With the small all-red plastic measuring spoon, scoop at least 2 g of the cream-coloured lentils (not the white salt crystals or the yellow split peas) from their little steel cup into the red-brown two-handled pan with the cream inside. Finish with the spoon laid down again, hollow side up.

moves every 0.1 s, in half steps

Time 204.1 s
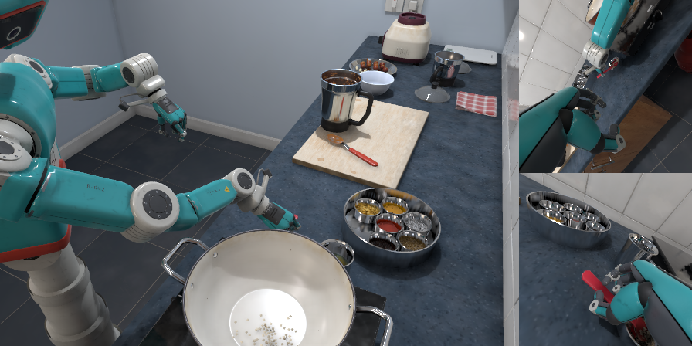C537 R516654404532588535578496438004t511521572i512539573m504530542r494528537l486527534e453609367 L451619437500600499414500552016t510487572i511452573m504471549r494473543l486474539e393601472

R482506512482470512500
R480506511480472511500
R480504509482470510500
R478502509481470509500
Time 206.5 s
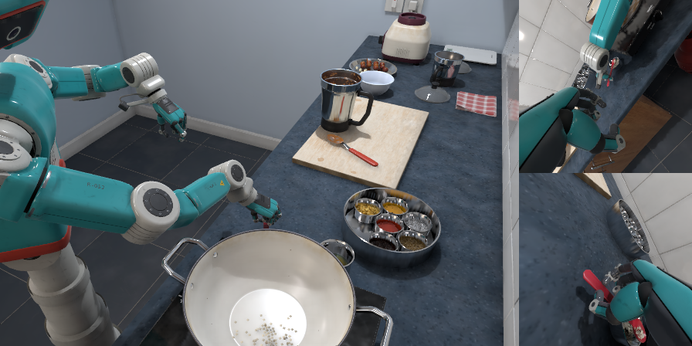C537 R503657411502600503600498500003t512521572i512540573m504529542r494528538l485527534e454609366 L451619437500600499414500552016t510487572i511452573m504471549r494473543l486474539e393601472

R532464496497518488500
R537442491497520488500
R535426481499518494500
R530416472500516498500
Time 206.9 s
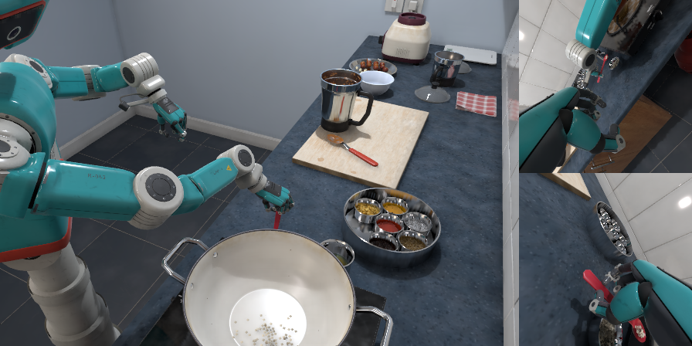C537 R510649410509600501599491489004t512521572i512540573m504530541r493529537l485528533e456604369 L451619438500600499414500552016t510487572i511452573m504471549r494473543l486474539e393601472

R527414465500512498500
R524416461500510500500
R525418457500510500500
R524420453500510500500
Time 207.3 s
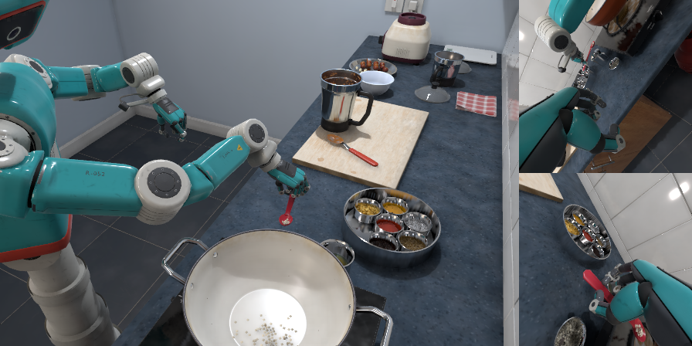C537 R518629402509600500597491479004t511521572i512540573m504530541r493529537l485528533e460597365 L451619437500600499414500552016t510487572i511452573m504471549r494473543l486474539e393601472

R527424448500512500500
R529434442500520500500
R532444435502528500500
R528452429501530498500
